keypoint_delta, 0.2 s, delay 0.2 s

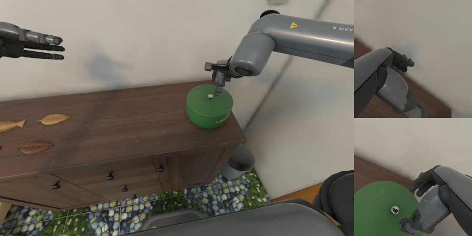R 154 350 442, -5 99 11, 11 -11 99, 59, tips 17 10 124, 27 84 125, 6 86 125, -13 40 66. L -316 167 385, 82 36 44, 56 -39 -73, 96, tips 17 13 122, 29 -106 124, 6 -107 125, -18 -107 121. Camera 518, 0 78 62, 100 0 0

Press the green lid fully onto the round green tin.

R530480457490501576491462557t500500500i500499500m500498500r500500500 L500500500500501500500500500
